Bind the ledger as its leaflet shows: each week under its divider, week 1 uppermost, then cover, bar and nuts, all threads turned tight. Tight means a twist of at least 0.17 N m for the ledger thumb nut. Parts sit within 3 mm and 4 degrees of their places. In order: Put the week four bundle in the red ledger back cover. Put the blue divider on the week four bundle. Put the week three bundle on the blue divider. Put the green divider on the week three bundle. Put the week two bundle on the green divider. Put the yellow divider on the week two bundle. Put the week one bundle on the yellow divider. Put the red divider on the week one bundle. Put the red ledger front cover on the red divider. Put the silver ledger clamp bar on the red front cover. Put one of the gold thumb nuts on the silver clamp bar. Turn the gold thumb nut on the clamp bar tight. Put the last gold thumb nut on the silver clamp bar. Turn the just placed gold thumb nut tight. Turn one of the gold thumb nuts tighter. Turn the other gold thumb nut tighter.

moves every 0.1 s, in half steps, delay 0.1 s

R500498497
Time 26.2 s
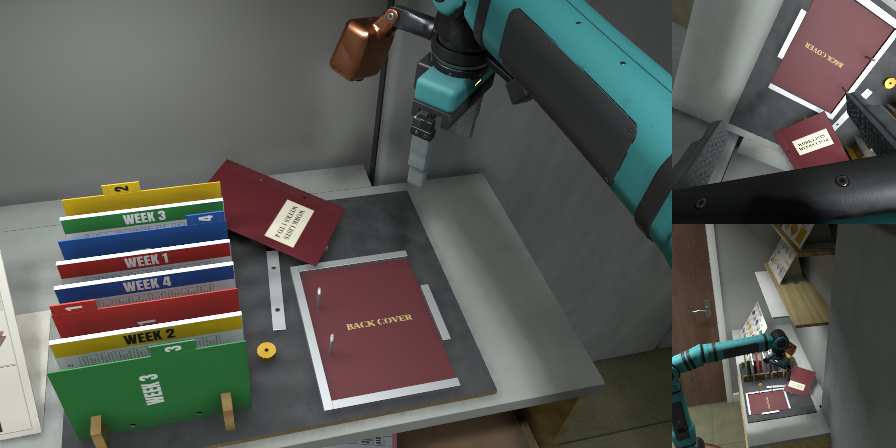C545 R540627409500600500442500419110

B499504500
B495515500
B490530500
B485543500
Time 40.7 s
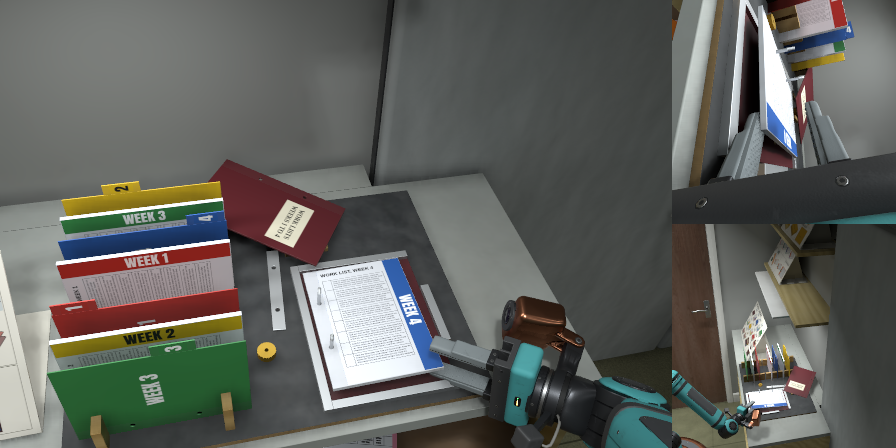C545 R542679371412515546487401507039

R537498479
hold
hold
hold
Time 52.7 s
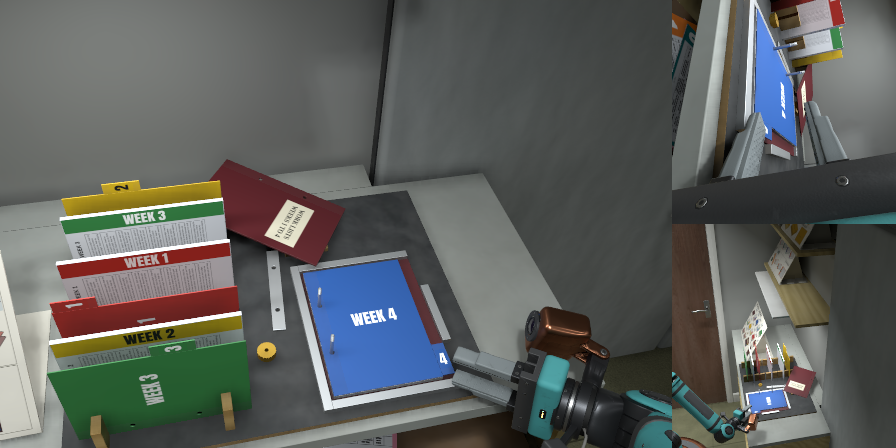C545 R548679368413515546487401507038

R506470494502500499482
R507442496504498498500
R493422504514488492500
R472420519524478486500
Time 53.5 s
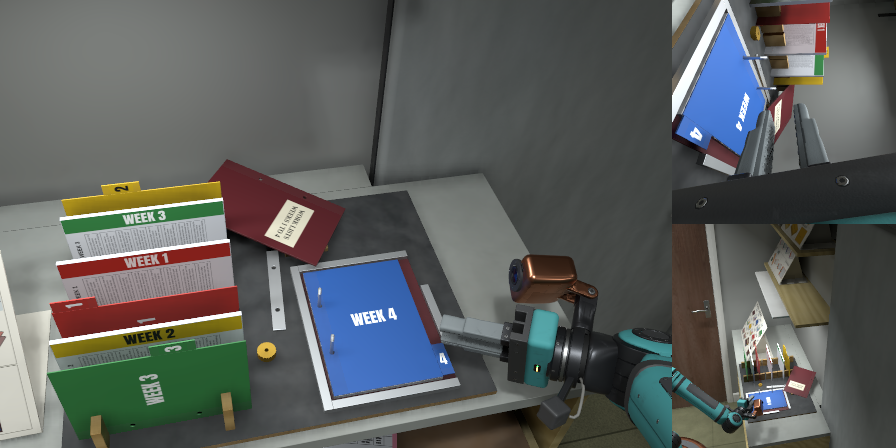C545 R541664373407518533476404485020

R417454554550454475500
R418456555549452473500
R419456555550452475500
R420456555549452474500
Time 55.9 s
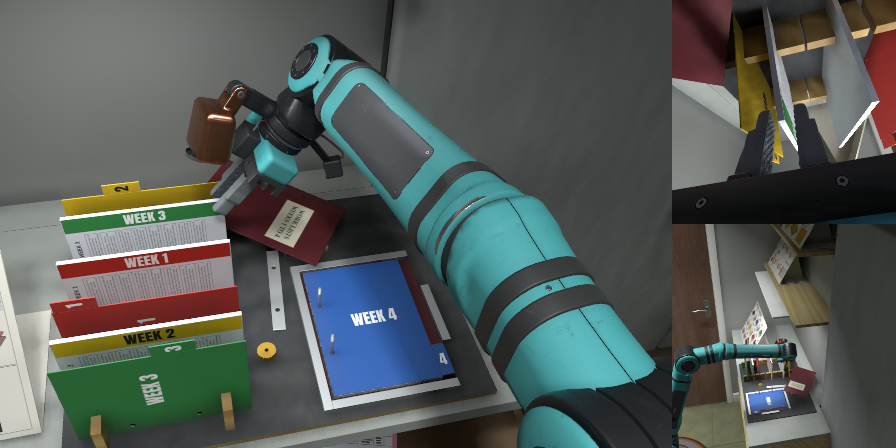C545 R468655413437577486523500403020

hold
hold
hold
R500496496500500500480
hold
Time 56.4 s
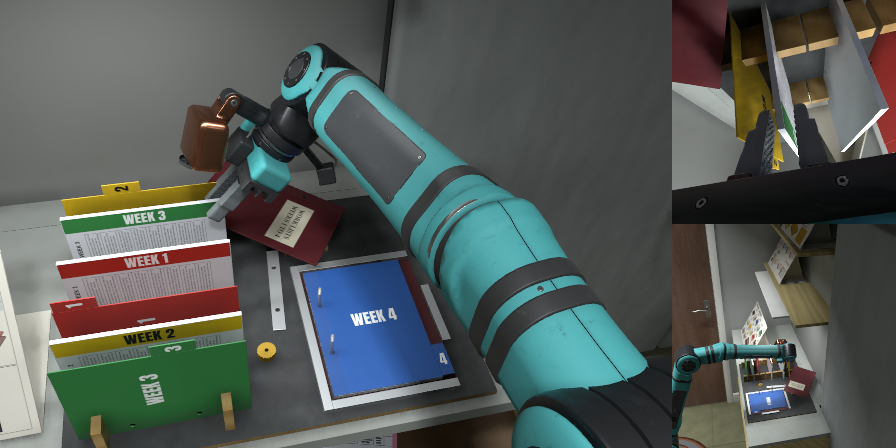C545 R467657413437577486523500403020

hold
hold
R512486499
R531464503
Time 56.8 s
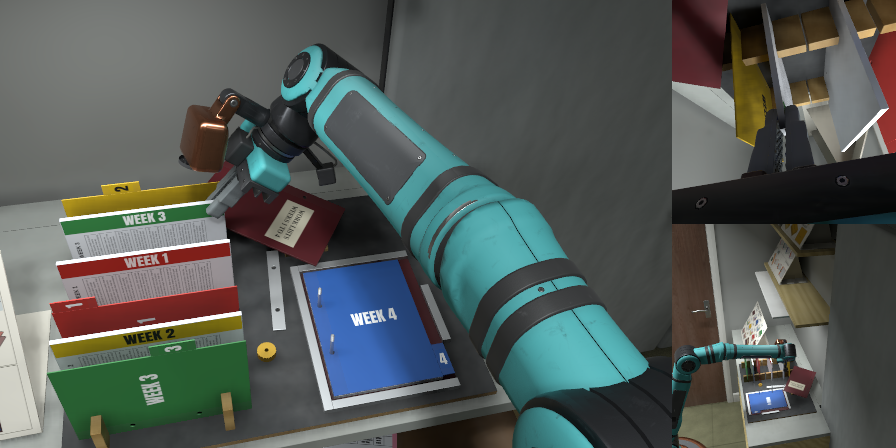C545 R466657413437577486522501403005

R561438510
R589414517
R616412525
R641424529
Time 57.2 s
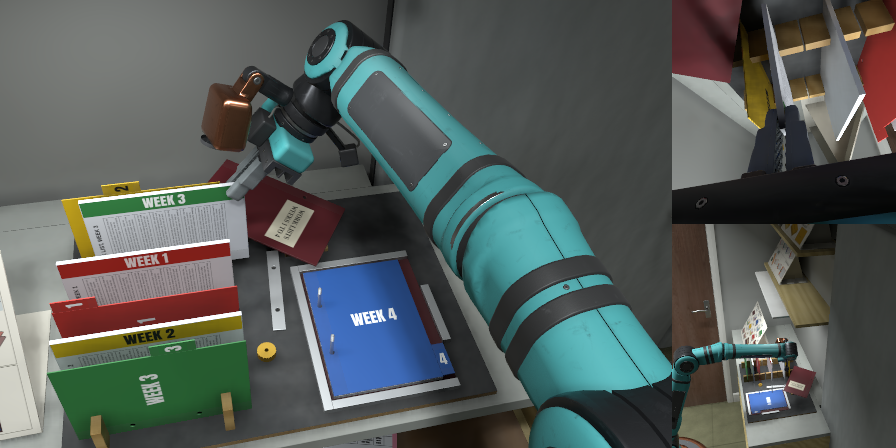C545 R478646416437577486522500403005

R659446533
R670464537
R675478532497504501500
R676486524495510502500
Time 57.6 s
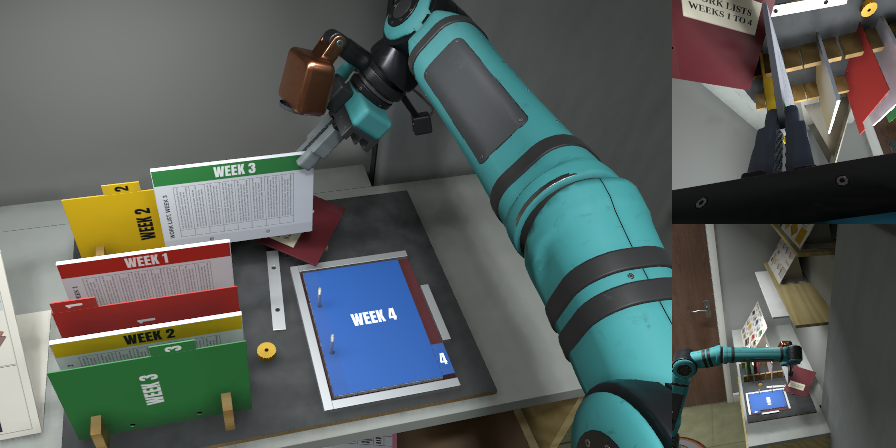C545 R500639421437577486523500403005

R659494498487526505500
R629500466477544507500
R594506435468560509500
R566508413463570510500
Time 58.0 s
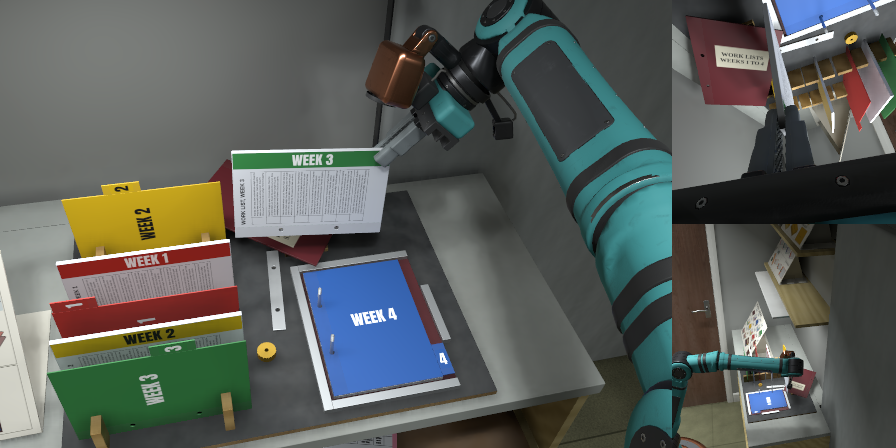C545 R524639421433574489508493401005

R549506401460574510500
R538502397460576511500
R528498398459576513500
R519496399458574515500
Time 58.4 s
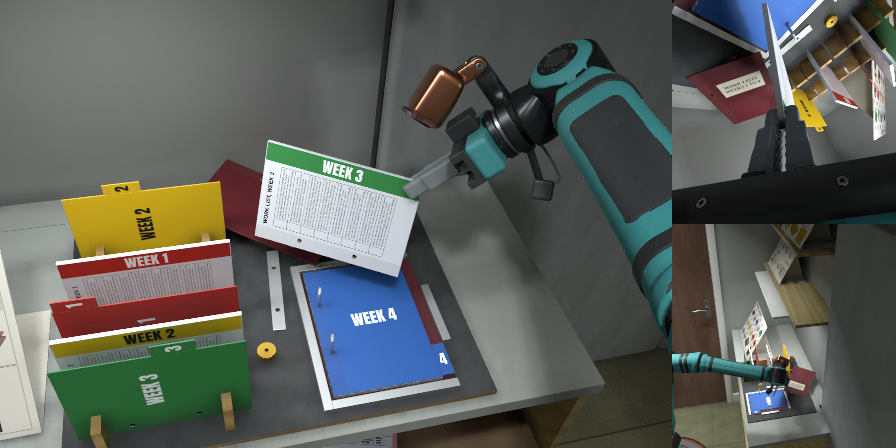C545 R532640406428569502470471409005

R519500407456572522500
R522508415456568530500
R527524426456560539500
R531538435456554551500
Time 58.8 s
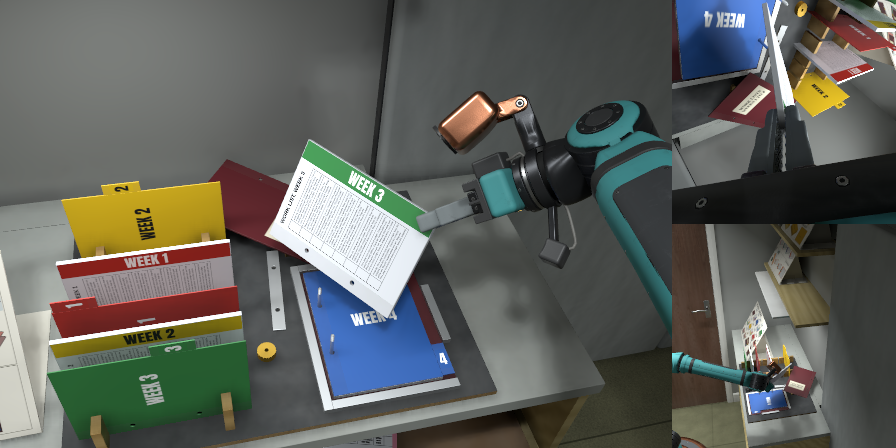C545 R536642391422560518443443441005

R532550442459548558500
R529556444461544564500
R523556442462542564500
R516552443463540564500
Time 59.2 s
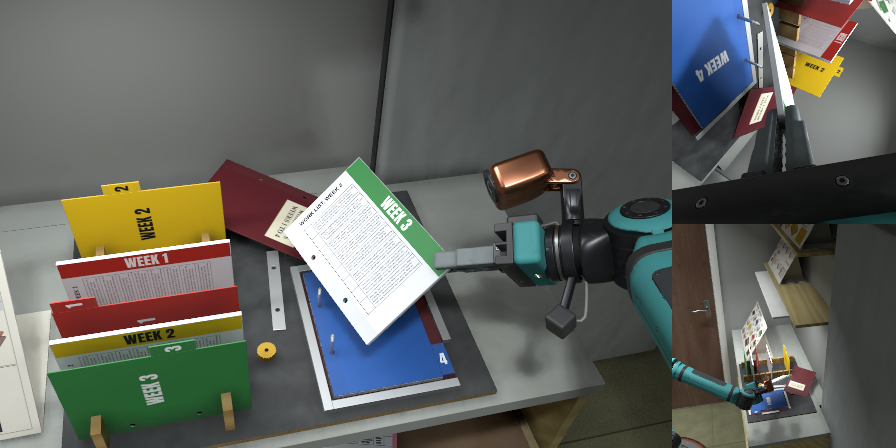C545 R540649383413541527452419466005

R507546445466536558500
R502538451470532551500
R497534458477526541500
R497532468483520532500
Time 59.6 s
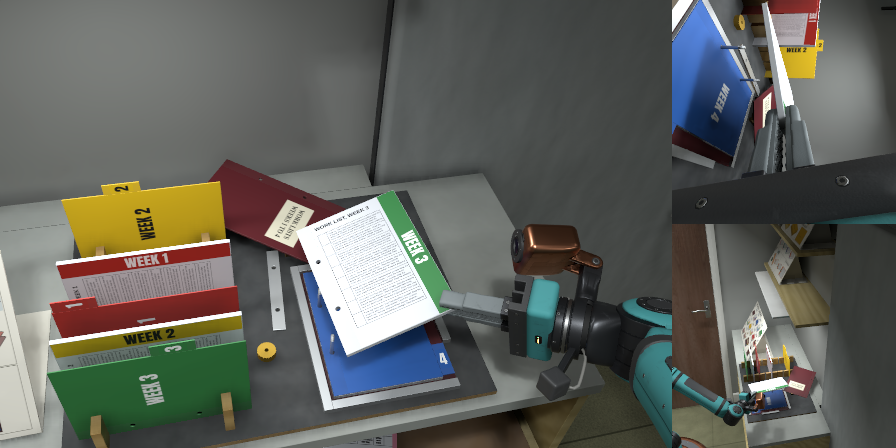C545 R541657375410519539476403491005

R498528478488514521500
R498518487
hold
R500498494500500503500
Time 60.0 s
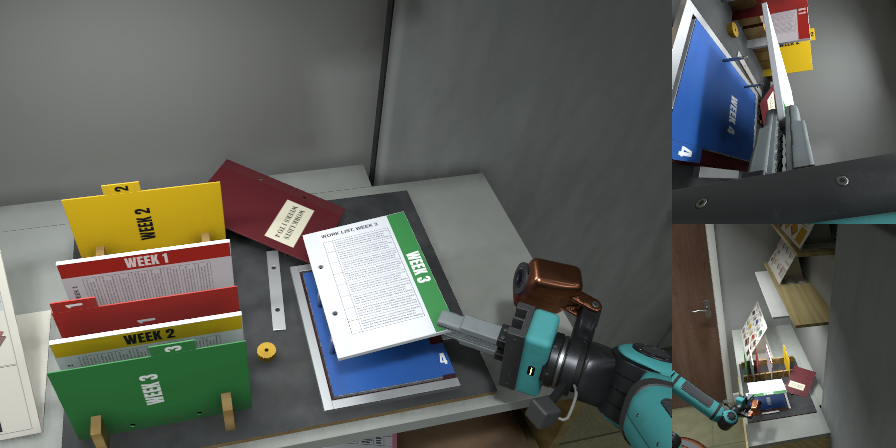C545 R541661372411511545487401499005

hold
R500496497
R500502497
R499526501503502503500
R500550503
